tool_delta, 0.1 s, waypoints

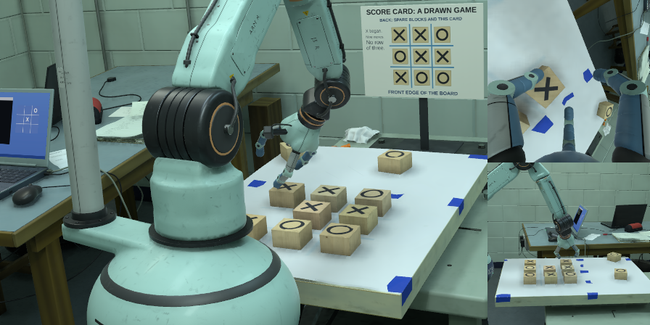R 22 573 1708, -48 78 41, 11 -41 90, 86, tips 0 -51 147, 44 25 146, -45 26 147. Base. Camera 657, -3 31 95, 100 10 0

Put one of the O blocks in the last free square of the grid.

R486592518489488522499t500500500i500500500m500500500 B501500500
